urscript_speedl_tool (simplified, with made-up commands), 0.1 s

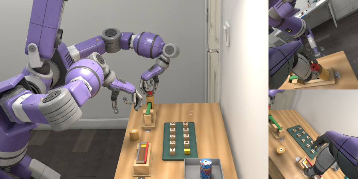R -74 593 1218, 0 100 0, 97 0 24, 60, tips 15 9 125, 24 84 125, 6 84 125, -10 40 66. L 21 685 1570, -2 100 0, 98 2 20, 19, tips 15 -30 124, 24 -63 126, 6 -64 126, -10 -43 56. Base. Camera 796, -3 39 92, 100 8 0

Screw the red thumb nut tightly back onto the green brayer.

right: speedl(in_tool([0.000, 0.000, 0.000, 0.00, 0.00, 0.00]), a=5)
right: rq_move(96)
right: set_thumb([0.000, 0.000, 0.000])
right: set_index([0.000, 0.000, 0.000])
right: set_middle([0.000, 0.000, 0.000])
right: set_ring([0.000, 0.000, 0.000])
left: speedl(in_tool([0.001, -0.003, 0.005, 0.01, 0.03, 0.82]), a=5)
left: rq_move(244)
left: set_thumb([0.000, 0.000, 0.000])
left: set_index([0.000, 0.000, 0.000])
left: set_middle([0.000, 0.000, 0.000])
left: set_ring([0.000, 0.000, 0.000])
set_base([0.000, 0.000, 0.00])
